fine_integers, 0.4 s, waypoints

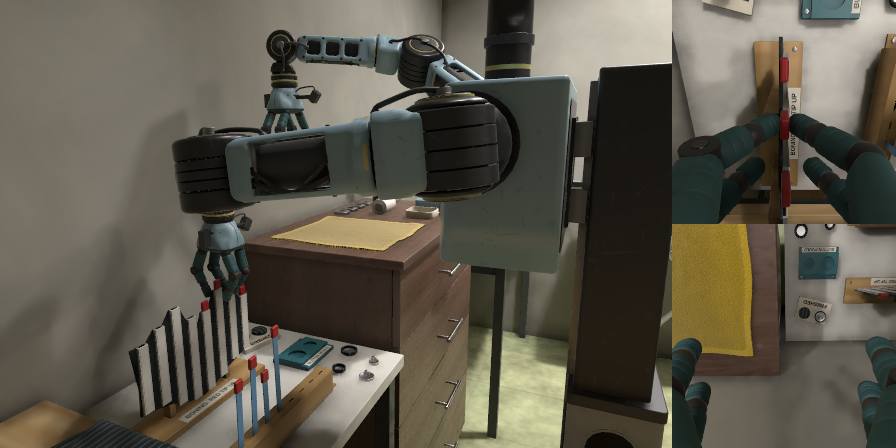R 564 -217 394, 0 0 -100, 0 100 0, 112, tips 19 -66 131, 19 66 131, -19 66 131, -19 -66 131. L 544 54 142, 0 0 -100, -100 1 0, 3, tips 19 10 131, 19 -9 131, -19 -22 131, -19 23 131. Base. Camera -53 731 449, 45 -87 -21, -89 -46 -2
56418,-21717,39351,-15,-31395,13,11170,1857,-6585,13116,1857,6570,13121,-1857,6570,13121,-1857,-6570,13121,54447,5390,14206,-22147,22278,-17,293,1858,982,13128,1857,-932,13073,-1857,-2220,13107,-1857,2295,13126,0,0,0

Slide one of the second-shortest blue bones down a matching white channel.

56452,-21707,39341,-14,-31392,12,11170,1857,-6583,13116,1857,6567,13122,-1857,6567,13122,-1857,-6567,13122,53469,6061,19008,-22141,22264,2,2411,1857,2315,13048,1857,-2285,13098,-1857,-3042,13108,-1857,3128,13127,-9,-7,1
